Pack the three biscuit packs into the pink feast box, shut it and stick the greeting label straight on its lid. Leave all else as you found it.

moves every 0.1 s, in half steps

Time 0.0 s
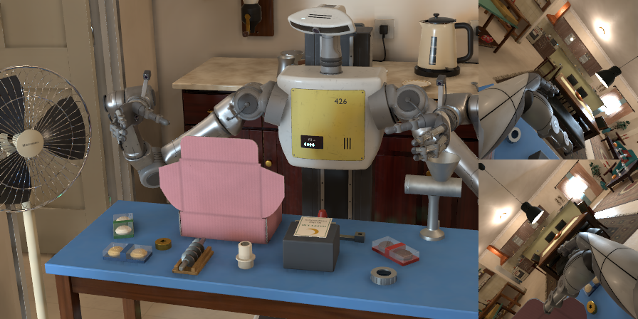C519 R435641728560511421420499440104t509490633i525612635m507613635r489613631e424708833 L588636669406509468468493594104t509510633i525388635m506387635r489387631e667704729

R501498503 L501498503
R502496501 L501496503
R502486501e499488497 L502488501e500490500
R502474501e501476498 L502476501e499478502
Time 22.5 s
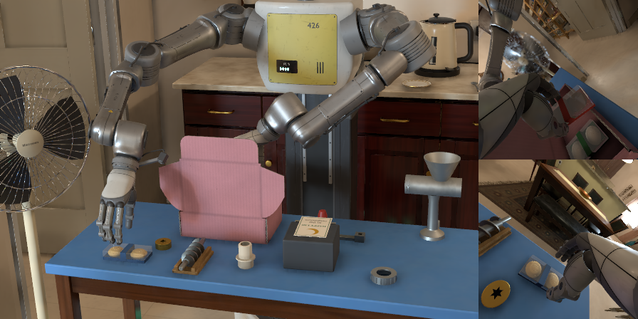C519 R423696686496600502472500404068t512509634i525593636m507594635r489594631e428614791 L492681728482597486589510456046t513482634i525420635m506420635r489420631e602597729

L416524480498468481500t498490499
L430520480499474484500t498490499m500503499
L449514482499480488500t498490499
L474508490498488495500t498490499
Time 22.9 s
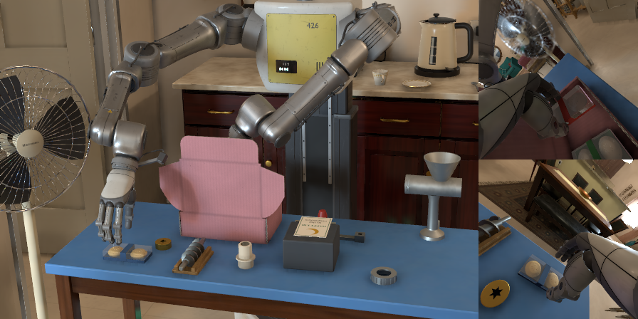C519 R422696686496600502472500404068t512509634i525593636m507594635r489594631e428614791 L479686724495599484596500471046t513482634i525420635m506420635r489420631e579590732

Lt498490498
Lt498490498
Lt498490498
Lt498490499
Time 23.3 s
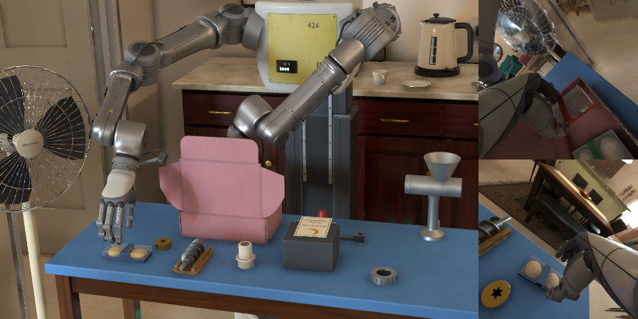C519 R423696686496600502472500404068t512509634i525593636m507594635r489594631e428614791 L479686724495599483596500472046t513482634i525420635m506420635r489420631e577590732

Lt498490499
R503496504 L502498501t498490499
R502494505 L503498499t498490499
Lt498490498i500504499
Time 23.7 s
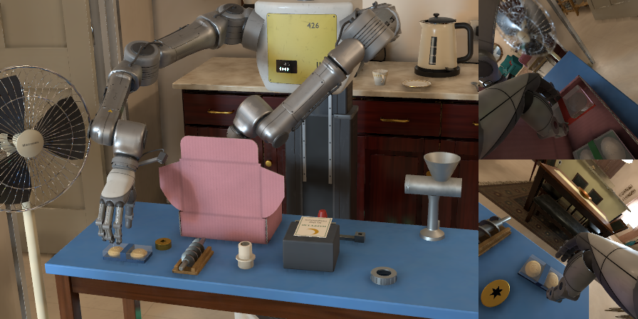C519 R422696686496600502472500404068t512509634i525593636m507594635r489594631e428614791 L479686724495598483596500472046t513482634i525420635m506420635r489420631e577590732

L502498501t497490498
Lt497490498
Lt497490499
L504508497t497490499
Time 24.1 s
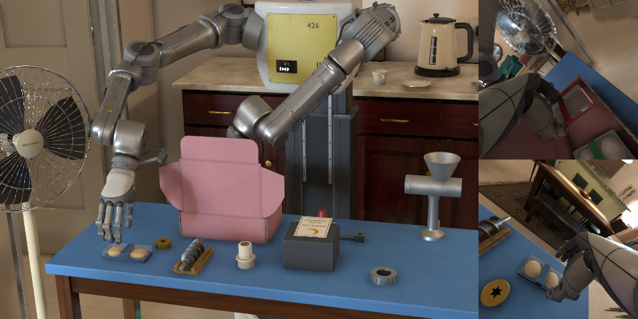C519 R422696686496600502472500404068t512509634i525593636m507594635r489594631e428614791 L478686723495598483596500472046t513482634i525420635m506420635r489420631e577590732

L502524490t497490499
L502544487t497490499
L501560489500502500500t497490499
L502564492t497490499
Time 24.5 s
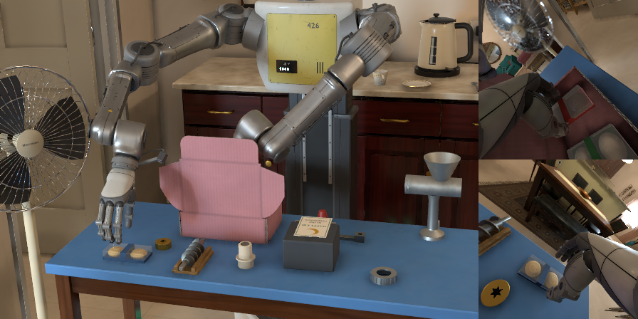C519 R422696686496600502472500404068t512509634i525593636m507594635r489594631e428614791 L478695721496599484596500472046t513482634i525420635m506420635r489420631e576599732

L502558496t497490498
L502546501t497490498
L504534502t497490498
L504520502t498495500i500502500m500502500r500501500
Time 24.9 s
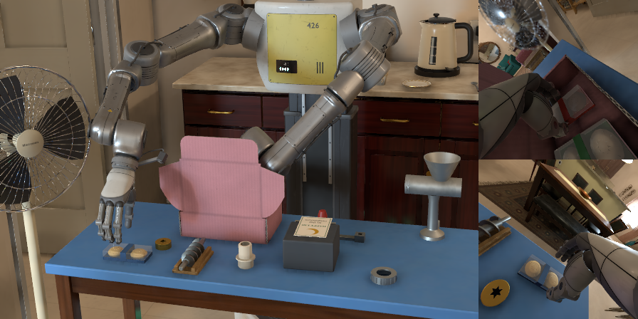C519 R422696686496600502472500404068t512509634i525593636m507594635r489594631e428614791 L478706720496599484596500471046t513482634i525420635m506420635r489420631e575609732

Lt500500501i500501500m500501500r500501500
Li500499500m500499500r500499500
Lt500501500
Li500498500m500498500r500498500
Lt500501499r500498500
Lt499504499i500495500m500495500r500495500
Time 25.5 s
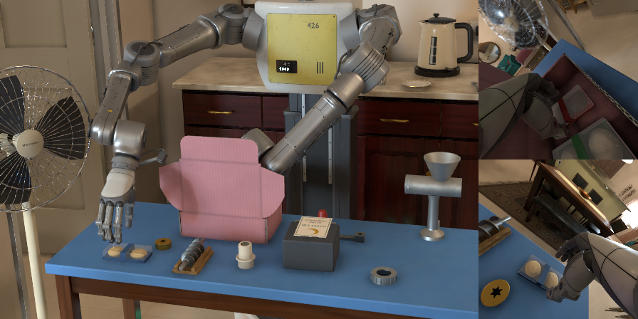C519 R422696686496600502472500404068t512509634i525593636m507594635r489594631e428614791 L478707720495599483596500471051t513485634i525418635m507418635r489418631e575610733

Li500495500m500495500r500494500
Lt500502500r500495500
Lm500498500
Lt500499500i499499500
Lt500499500
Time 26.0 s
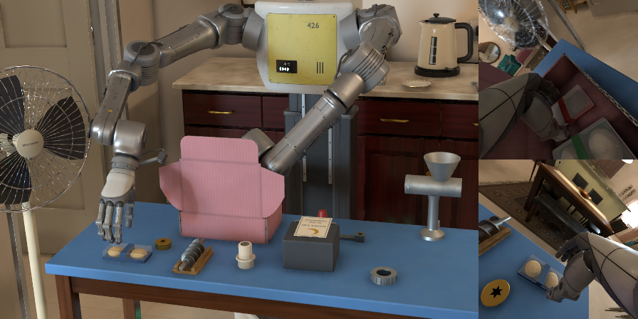C519 R422696686496600502472500404068t512509634i525593636m507594635r489594631e428614791 L478707720495599483596500471059t512487634i525413635m507412635r489412631e575610733

hold
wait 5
R506488496495506491500 L505472504
R509478491493514481500 L506442507
R510472489491518472500 L506416507
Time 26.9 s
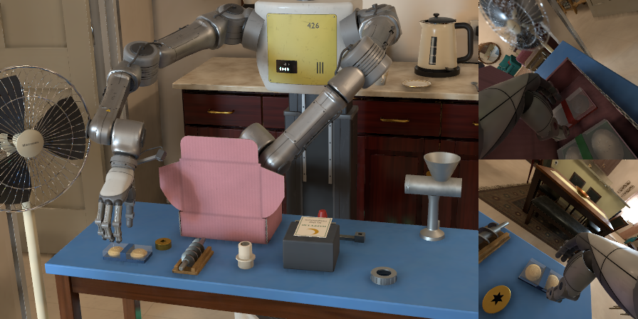C519 R423694684503600499468500405068t512509634i525593636m507594635r489594631e427614791 L479701721495598483596500471059t512487634i524412635m507412635r489412631e576604732

R512470488490520469500 L512406508501498503500t500498500i500502500m500502500r500502500
R510470487489522468500 L539414503507492508500t501495500i500505500m500505500r500505500
R510472487489522468500 L571430496516484514500t501491500i500508500m500508500r500509500
R510474487490522469500 L593448491522480519500t502489500i500510500m500510500r500510500
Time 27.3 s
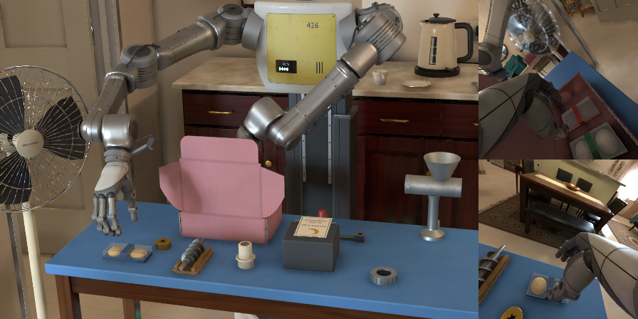C519 R425688681525596490454503411068t512509634i525593636m507594635r489594631e426617793 L486684721491599487597506477049t513482634i524417635m507417635r489416631e588591730

R513472486491522467500 L599460487523476522500t502489500i500510500m500510500r500510500
R512474488491520467500 L597466486523476522500t500498500i500501500m500501500r500505500
R507476490490520469500 L591470486524474520500t500494499i500503500m500502500r500504500
R506476492489522468500 L580472485522474519500t500501500m500502500
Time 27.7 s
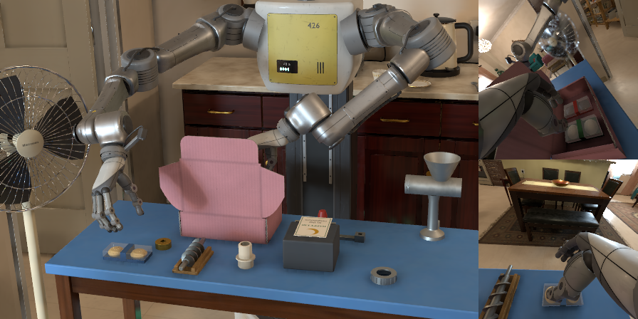C519 R428683677544587480443510419068t512509634i525593636m507594635r489594631e426620794 L504676719477597500597523497035t515474634i525424635m507423635r489426631e618596730

R506478492491522467500 L572476483523472517500i500501500m500501500
R506480492491522467500 L562478481521470517500t500498500i500501500m500501500
R507480490491522467500 L554480479522470515500t500500501m500501500
R506480492491522467500 L547482480522470515500t500499500i501500500m500501500
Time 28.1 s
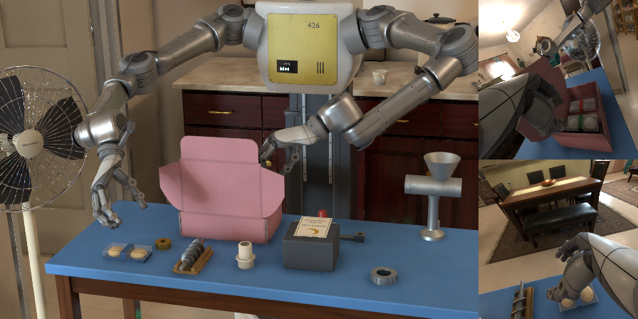C519 R430678674559573466434520428068t512509634i525593636m507594635r489594631e425623796 L517671716464593508592533521030t515472634i524426635m507426635r489427631e637602736

R505482494494522466500 L540484481521468512500t500496499i500503499m500502499
R503482495494522466500 L533484482519468511500t500499500i500501500m500501500
R503482495493522468500 L527484480519468511500t500498500
R503484495493522468500 L525486481519468511500t500495499i500501500m500501500
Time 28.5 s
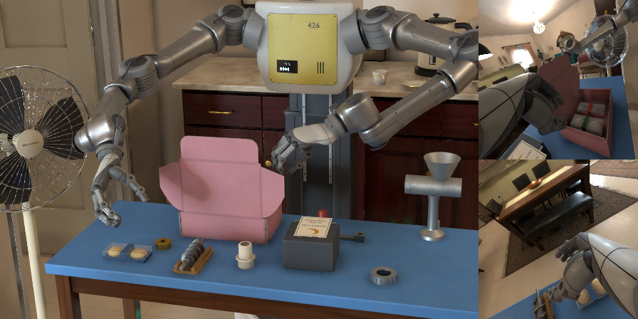C519 R430674671569556453430534438068t512509634i525593636m507594635r489594631e424626798 L524667711454588512581536546028t515471634i525427635m507427635r489427631e647606741

R501484494494522466500 L521486479519468511500t501490498i500504499m500502499
R499488497495520464500 L519486478519468511500t500502500i500500501m500500501
R498490499497520465500 L515486478517468510500t499505501i500499501m500499501
R496490498496520467500 L511486477517466510500
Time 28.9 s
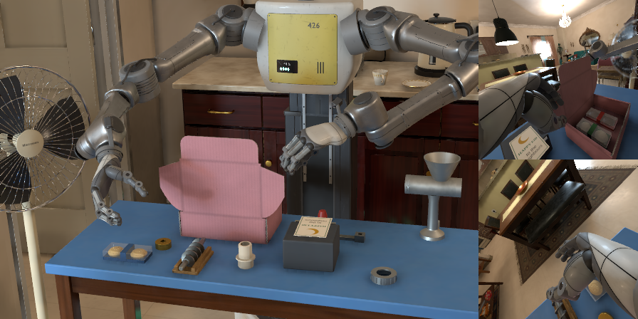C519 R430671669572536441431550447068t512509634i525593636m507594635r489594631e424630799 L527664706444582512565534568025t515469633i525428636m507427636r489427631e652609744

R494490499498520466500 L509486476516466512500e506514505
R493492501498520466500 L507488477516466512500
R495492502498520466500 L506488474515466511500
R495494502498522466500 L503488475515466510500
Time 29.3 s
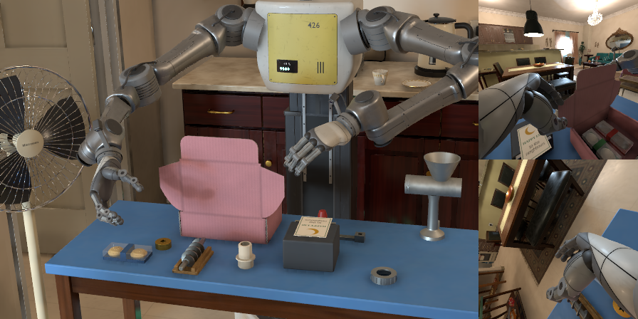C519 R429669668569518430439566456068t512509634i525593636m507594635r489594631e424633801 L529662700435576507543529586028t515471634i525428636m507427636r489427631e654611745

R493492501498522466500 L503486475515466511500
R493494501497520465500 L500486476515468511500
R495494502497520465500 L499488475515470511500
R496494500498520466500 L497490479512474508500
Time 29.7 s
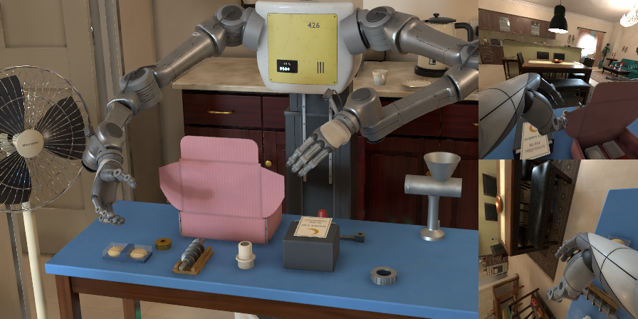C519 R427668668562503421449578463068t512509634i525593636m507594635r489594631e424636803 L529659695429571500522522595028t515471634i525428636m507427636r489427631e652613744

R496494500498520466500 L497494488506482505500
R495494502499520464500 L498494495503490504500
R495494502499520464500
R495492502498520466500
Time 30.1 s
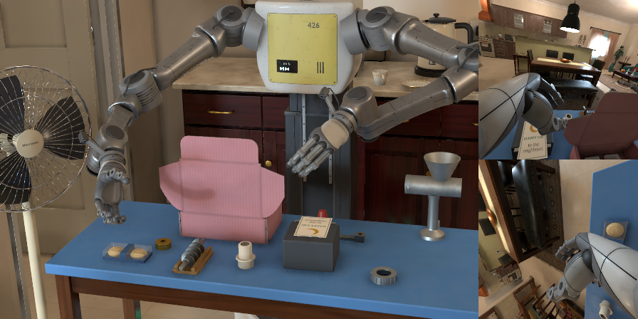C519 R425666667546487412468590470068t512509634i525593636m507594635r489594631e423639804 L528658692427568495510518598028t515471634i525428636m507427636r489427631e651614744

R497494501498520466500
R495494502498520466500 L501498503
R495494502498518466500
R496492500498518466500
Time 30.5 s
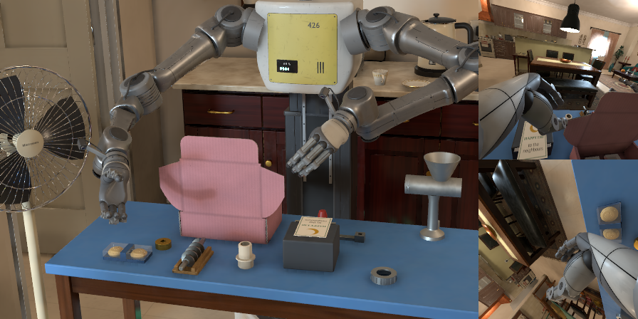C519 R423665666528476407488595472068t512509634i525593636m507594635r489594631e423640806 L528658692427568495510518598028t515471634i525428636m507427636r489427631e651614744

R497492501498520466500
R497494501499520464500
R495494502499520464500 L501498503
R495494502500520467500
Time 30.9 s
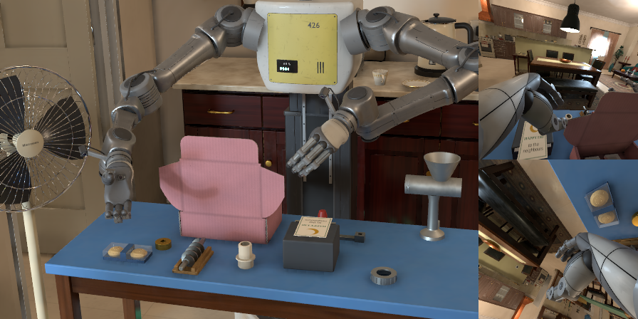C519 R421664665508471404509596472068t512509634i525593636m507594635r489594631e423641806 L528658692427568495510518598028t515471634i525428636m507427636r489427631e651614744

R496492500500520467500
R494492499498518466500
R495492502499518464500
R495494502499520464500
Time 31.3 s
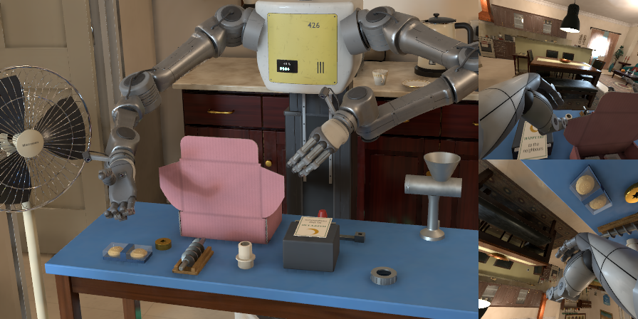C519 R419663665487472405528591470068t512509634i525593636m507594635r489594631e423639806 L528658692427568495510518598028t515471634i525428636m507427636r489427631e651614744

R493492501499518469500
R499496502500512480500
hold
R501496503
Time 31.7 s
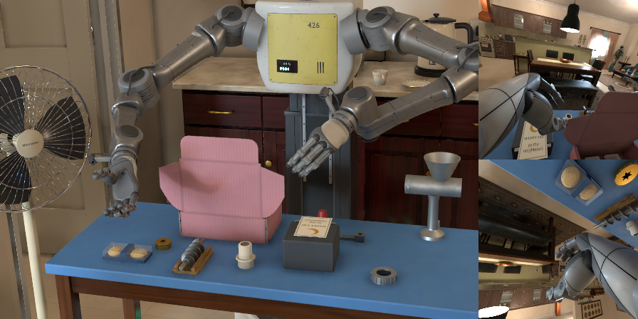C519 R417663665474475407539586466068t512509634i525593636m507594635r489594631e422637805 L528658692427568495510518598028t515471634i525428636m507427636r489427631e651614744

hold
hold
hold
L499498502
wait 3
R499496502498508486500
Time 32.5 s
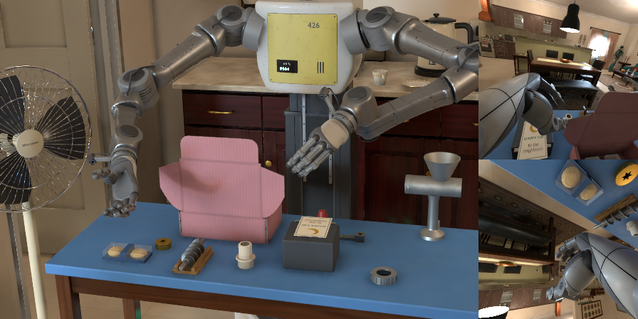C519 R417663665474475407539586466068t512509634i525593636m507594635r489594631e422636805 L528658692427568495510518598028t515471634i525428636m507427636r489427631e651614744

R496494500498516471500
R496492500499518464500
R493490501499518464500
R493490501499520464500
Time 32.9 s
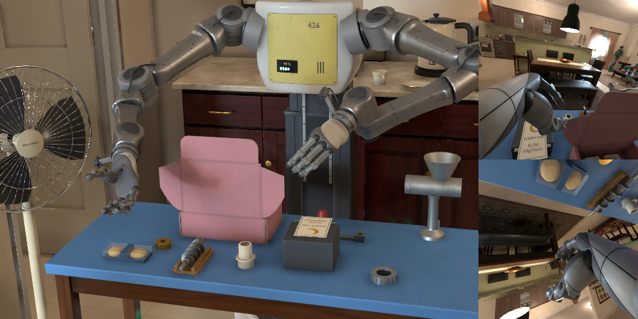C519 R415662665456484412555573459068t512509634i525593636m507594635r489594631e422635804 L528658692427568495510518598028t515471634i525428636m507427636r489427631e651614744

R493492501501520465500
R493492501501520465500
R493494501499518464500e508496488
R495496502499518464500
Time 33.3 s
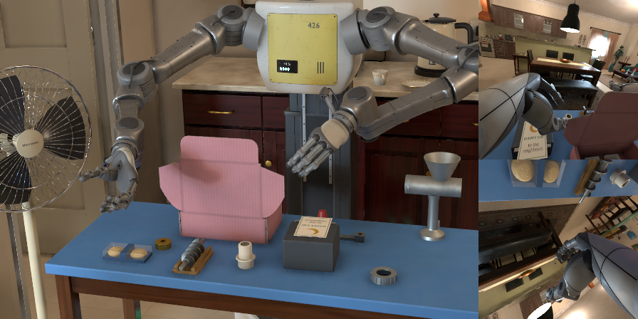C519 R412662664442497419566557451068t512509634i525593636m507594635r489594631e422631802 L528658692427568495510518598028t515471634i525428636m507427636r489427631e651614744

R496496503501520465500
R494496504500520467500
R496500505500520467500
R497502505501520465500
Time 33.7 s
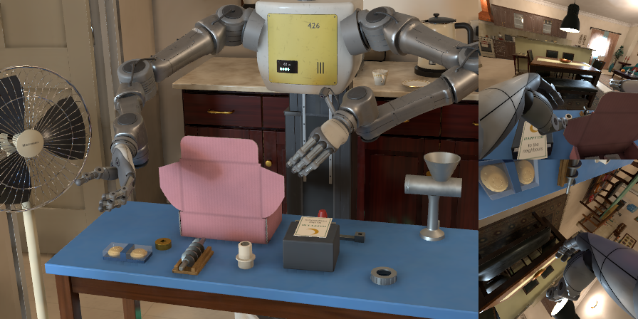C519 R411663665432513428570541442068t512509634i525593636m507594635r489594631e422629801 L528658692427568495510518598028t515471634i525428636m507427636r489427631e651614744

R497502505501518465500
R497504507501518465500
R498504508501520465500 L498498504
R500506509501520465500
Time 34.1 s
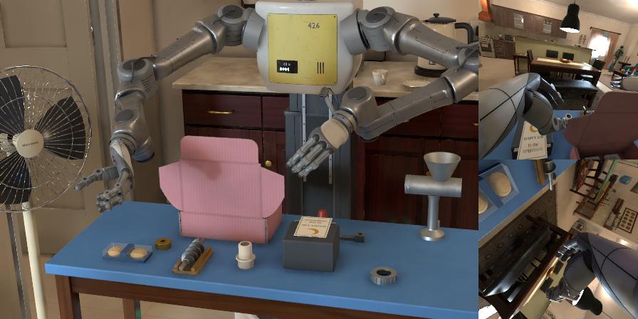C519 R410665666429532438570523432068t512509634i525593636m507594635r489594631e422628800 L528658692427568495510518598028t515471634i525428636m507427636r489427631e651614744

R500508509501518465500
R499510511501518465500
R501510512501518465500
R501512512504520464500
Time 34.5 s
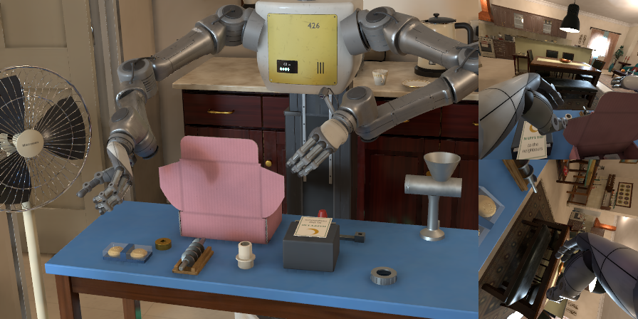C519 R410668669432551448564507423068t512509634i525593636m507594635r489594631e422628800 L528658692427568495510518598028t515471634i525428636m507427636r489427631e651614744

R501514512504520464500
R503514512503518466500
R504516515503518466500
R504514515503520466500
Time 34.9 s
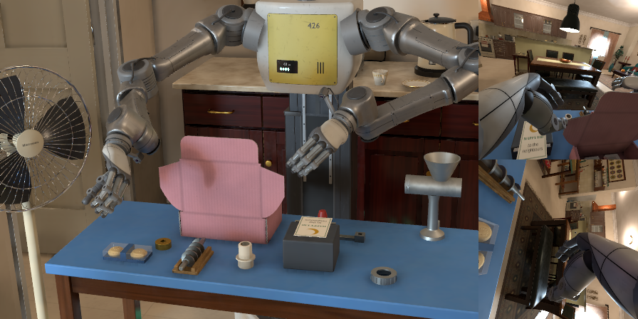C519 R411673671441569458552494415068t512509634i525593636m507594635r489594631e423629800 L528658692427568495510518598028t515471634i525428636m507427636r489427631e651614744

R507516514504520464500
R507516514506520465500
R507518514505520467500
R508518515505520467500
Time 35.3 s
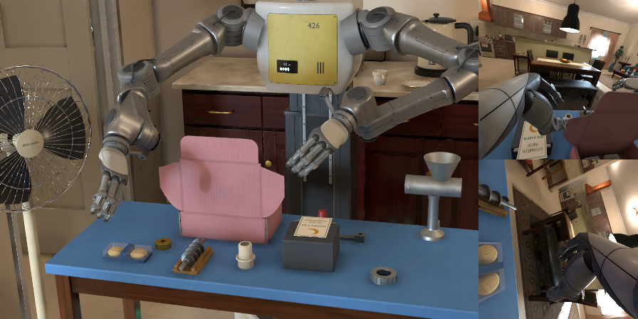C519 R413678674455583469537485408068t512509634i525593636m507594635r489594631e423630800 L528658692427568495510518598028t515471634i525428636m507427636r489427631e651614744

R508518515506520465500
R509516513506520465500
R508516515506520468500
R510518516506520468500
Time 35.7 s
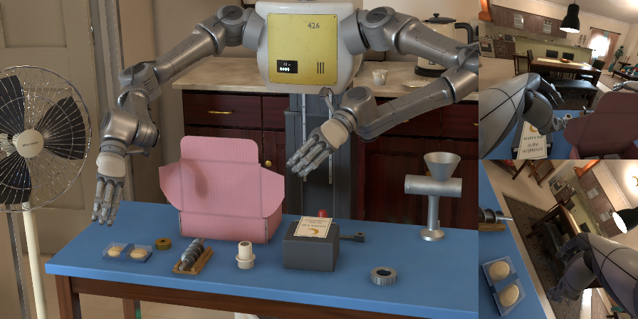C519 R415682677473594478519483403068t512509634i525593636m507594635r489594631e424632800 L528658692427568495510518598028t515471634i525428636m507427636r489427631e651614744

R508518515506520465500
R508518515506520465500
R510518516506520468500
R512520517506520468500
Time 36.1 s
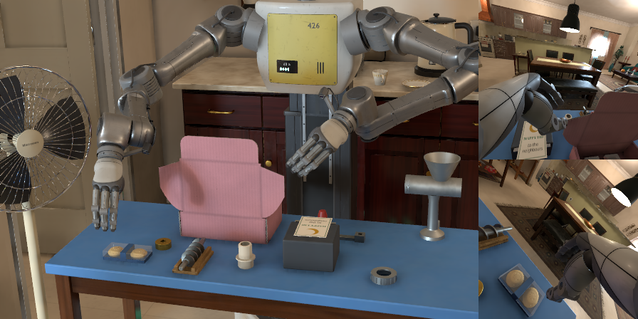C519 R418687680494599485500485401068t512509634i525593636m507594635r489594631e424634801 L528658692427568495510518598028t515471634i525428636m507427636r489427631e651614744

R510520516507520466500
R510520516507518466500
R512520517507518466500
R511520519506520468500
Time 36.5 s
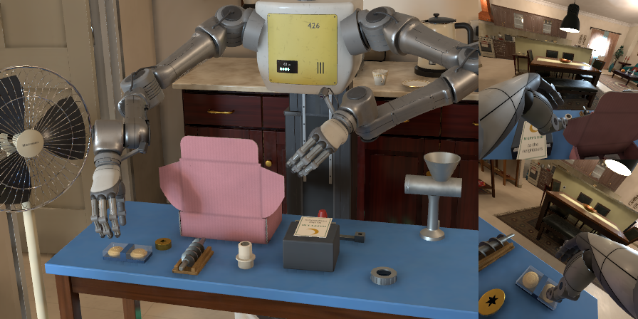C519 R421692683518598489483492402068t512509634i525593636m507594635r489594631e425636801 L528658692427568495510518598028t515471634i525428636m507427636r489427631e651614744

R510520516506518469500
R509516513505514476500
R508510511504510482500
R506504507502506490500
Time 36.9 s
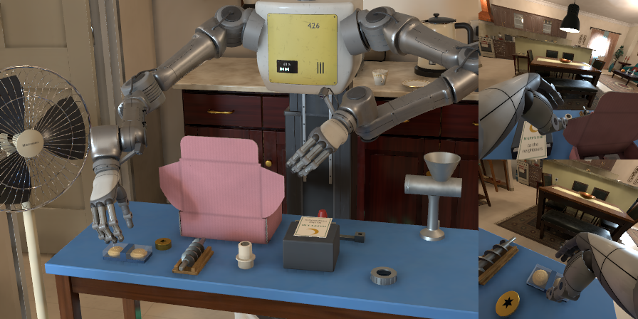C519 R423695685532594490473500404068t512509634i525593636m507594635r489594631e425639802 L528658692427568495510518598028t515471634i525428636m507427636r489427631e651614744

R502500505
hold
hold
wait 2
R504514502
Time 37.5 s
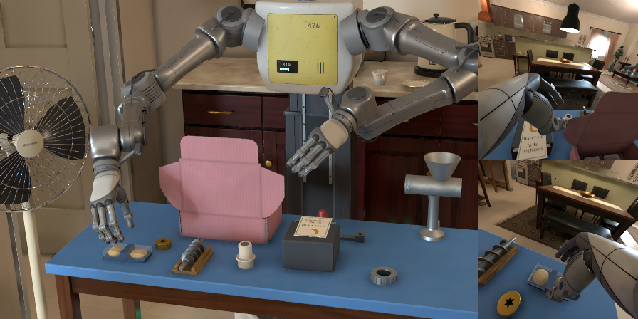C519 R423695685533594490473500404068t512509634i525593636m507594635r489594631e425639802 L528658692427568495510518598028t515471634i525428636m507427636r489427631e651614744

R508530502
R511544501
R511546501
R512540499
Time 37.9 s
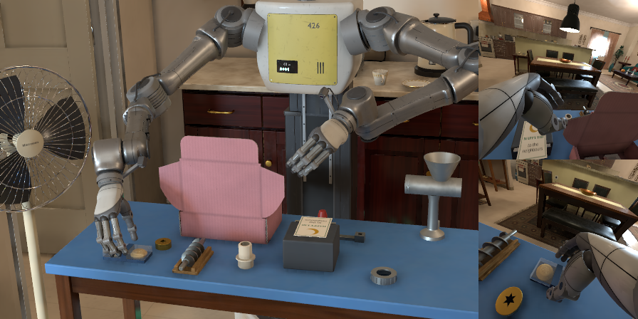C519 R425705685533594491473500404068t512509634i525593636m507594635r489594631e429643801 L528658692427568495510518598028t515471634i525428636m507427636r489427631e651614744

R509528500
R505514503
hold
hold
R501496503t500501500i500499500m500498500r500498500
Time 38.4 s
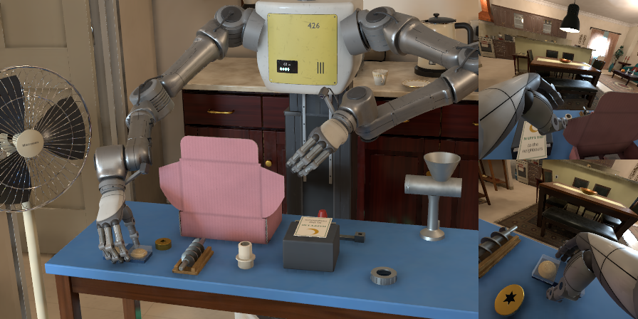C519 R426708684533594490473500404068t512509634i525593636m507594635r489594631e431644800 L528658692427568495510518598028t515471634i525428636m507427636r489427631e651614744

Rt501505500i500496500m500495500r500495500
Rt501508500i500492500m500492500r500492500
Rt502510500i500490500m500490500r500490500
Rt502510500i500489500m500489500r500489500
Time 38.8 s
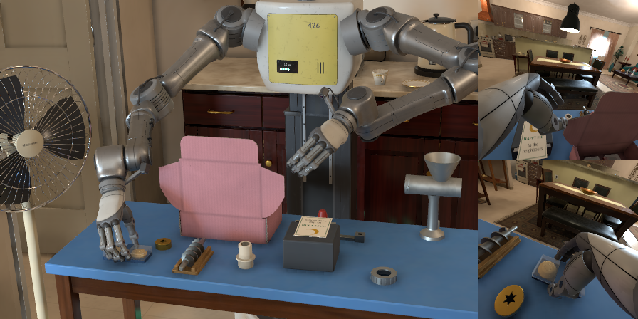C519 R426708684533594491473500404051t513517634i525584636m507584635r489585631e432644800 L528658692427568495510518598028t515471634i525428636m507427636r489427631e651614744

Rt500501500i500499500m500499500r500494500
Rt500505499i500498499m500500499r500499500
Rt501510498i499497499m500500499r500499500
R500492504t500509498r500498499
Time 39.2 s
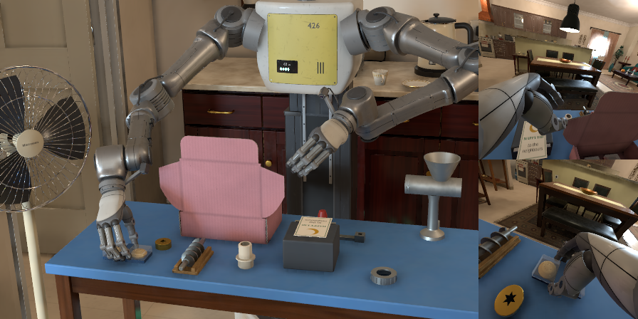C519 R426708684533594491473500404049t513518634i525583635m507584635r489583632e432644800 L528658692427568495510518598028t515471634i525428636m507427636r489427631e651614744

R502470505t500510499i499494500m500496500
R503442508t500509499
R508416517t500509499i500494499
R511400527499502497500t500510499
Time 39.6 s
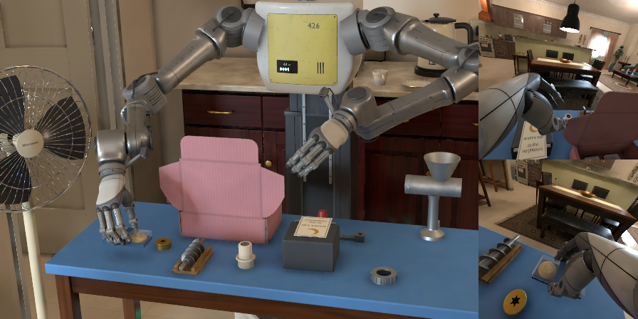C519 R427695686532594490472499404048t513518634i525582635m507582635r489582631e426642803 L528658692427568495510518598028t515471634i525428636m507427636r489427631e651614744

R513392533499504497500t500510499e452468535
R514392535497504496500t500510499e456464532
R518394537t500510499e462464529
R519396540500502496500t500510499e466462526
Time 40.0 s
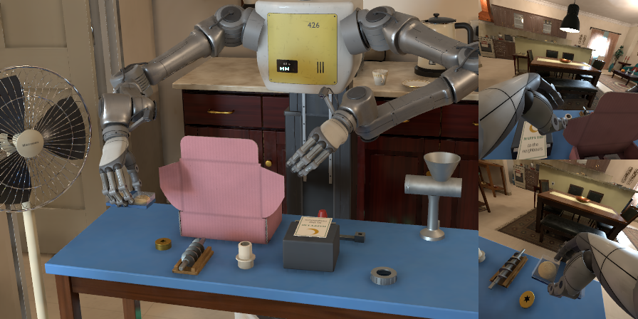C519 R430673693533593488470498405048t513518634i525582635m507582635r489582631e416635812 L528658692427568495510518598028t515471634i525428636m507427636r489427631e651614744

R520400547500502496500t500510499
R524404558498500495500t500510499
R528416571498500495500t500510499
R532432582t500510499
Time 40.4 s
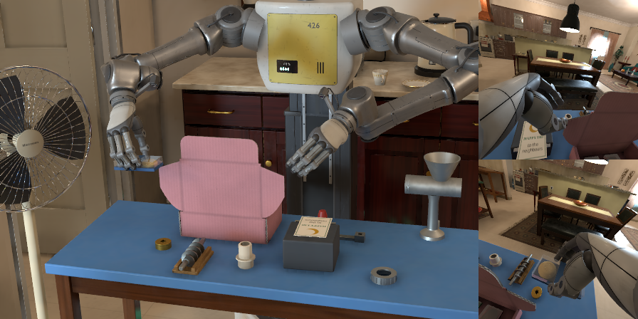C519 R435654705536592485468497405048t513518634i525582635m507582635r489582631e408629821 L528658692427568495510518598028t515471634i525428636m507427636r489427631e651614744

R537452590499498497500t500511499r500499500
R541470599499498497500t500511499
R544490603499498497500t500510498
R550506599498496499500t500510498r500498500
